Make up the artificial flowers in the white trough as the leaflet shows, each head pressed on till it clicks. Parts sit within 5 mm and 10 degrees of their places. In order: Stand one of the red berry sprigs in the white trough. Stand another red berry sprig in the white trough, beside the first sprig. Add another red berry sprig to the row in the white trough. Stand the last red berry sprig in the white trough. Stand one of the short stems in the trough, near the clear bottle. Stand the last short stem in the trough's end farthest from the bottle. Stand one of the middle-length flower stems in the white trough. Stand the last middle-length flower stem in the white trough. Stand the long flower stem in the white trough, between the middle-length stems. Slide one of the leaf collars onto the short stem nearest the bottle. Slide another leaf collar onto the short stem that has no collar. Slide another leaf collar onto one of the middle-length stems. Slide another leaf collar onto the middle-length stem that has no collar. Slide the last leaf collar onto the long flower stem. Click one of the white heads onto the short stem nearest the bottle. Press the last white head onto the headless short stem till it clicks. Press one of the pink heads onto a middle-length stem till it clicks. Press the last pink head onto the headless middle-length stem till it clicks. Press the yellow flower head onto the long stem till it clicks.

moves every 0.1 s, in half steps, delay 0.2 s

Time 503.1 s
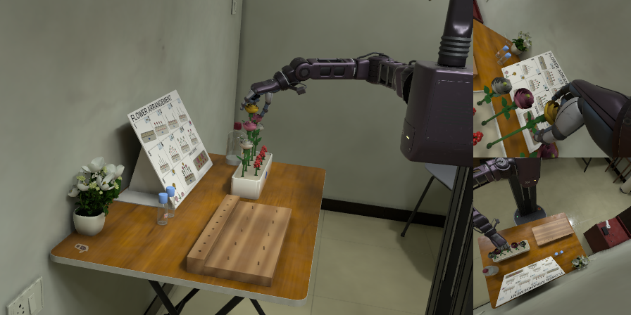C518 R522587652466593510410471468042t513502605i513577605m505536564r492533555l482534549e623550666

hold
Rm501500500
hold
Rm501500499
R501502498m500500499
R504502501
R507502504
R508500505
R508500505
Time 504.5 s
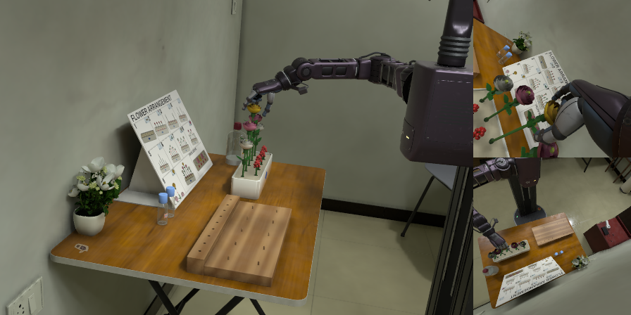C518 R524587654466594510410471468042t513502605i513577605m506537562r492533555l482533550e625549667

R499484497
R502474497
R505464496
R510452495
R513446494
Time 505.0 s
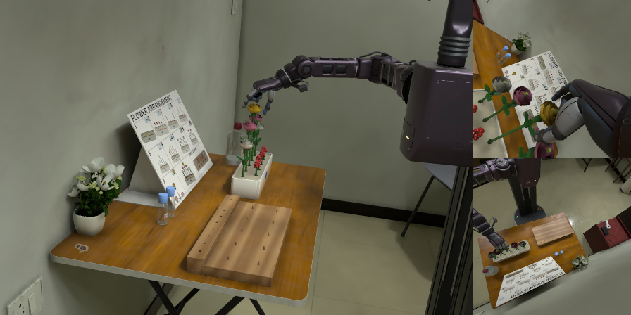C518 R524585654466594510410471468042t513502605i513577605m505537562r492533555l482533550e625549667

R510460495
hold
hold
hold
hold
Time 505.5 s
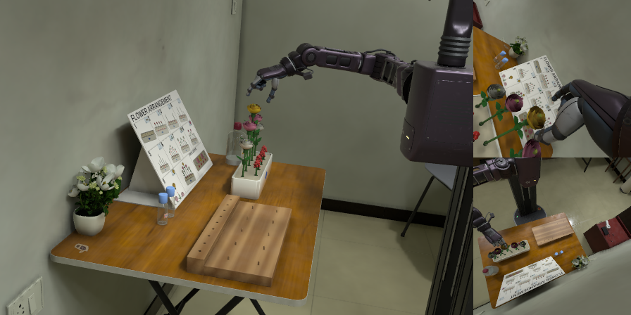C518 R526575653466594510410471468042t513502605i513577605m505537562r492533555l482533550e627547667

R488524500
R480546501
R480554501
R487544501
R494530498
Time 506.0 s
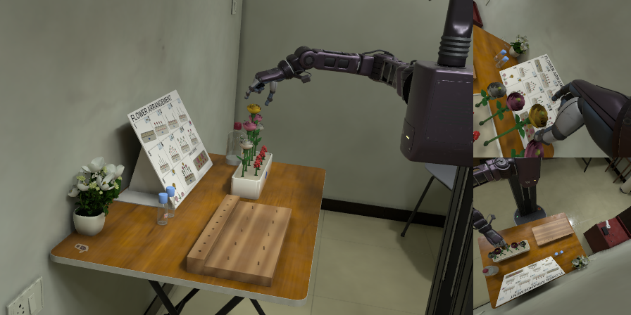C518 R524580654466594510410471468042t513502605i513577605m505537562r492533555l482533550e625548667

R498520499
R499512497
R501508498
hold
Rm501500501
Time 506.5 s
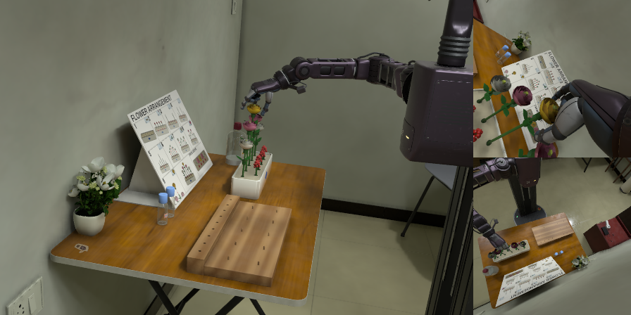C518 R522587654466594510410471468042t513502605i513577605m505537562r492533555l482533550e624550666

hold
hold
R505502496
R509502494
R504502498
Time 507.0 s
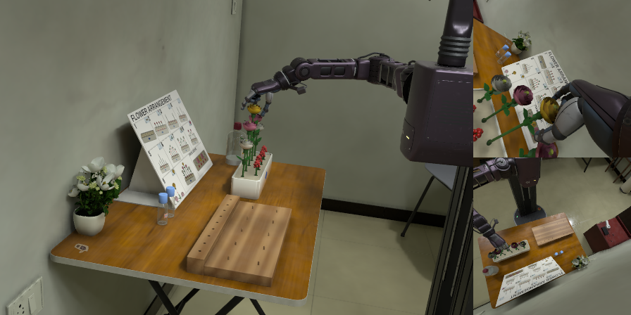C518 R522587654466593510410471468042t513502605i513577605m506537562r492533555l482533550e624550666

R497502505
R491502511m499500502
R491502511
R492502509
R494502506
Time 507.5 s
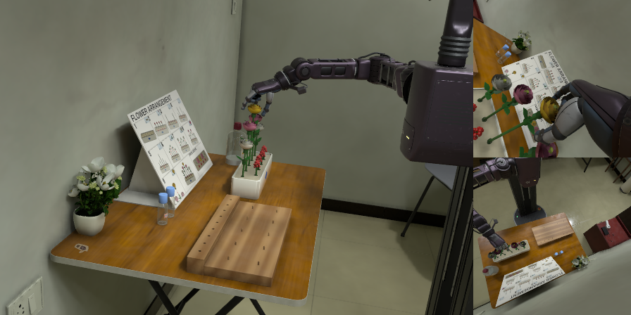C518 R523587655466594510410471468042t513502605i513577605m506537562r492533555l482533550e624550666

hold
R498498499
R501494498
R501486498
R502474497
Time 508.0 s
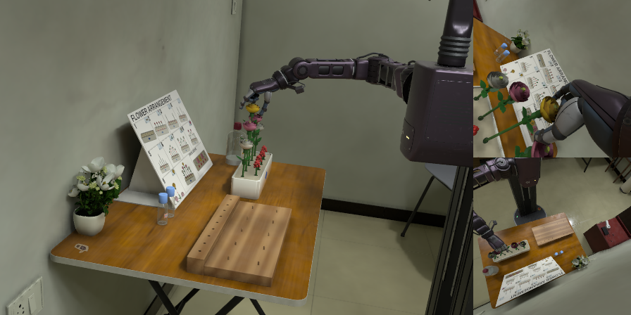C518 R521587656466594510410471468042t513502605i513577605m505537563r492533555l482533550e623550666

R505462496m500500499
R510452495
R513448494
R510462495
R505482496
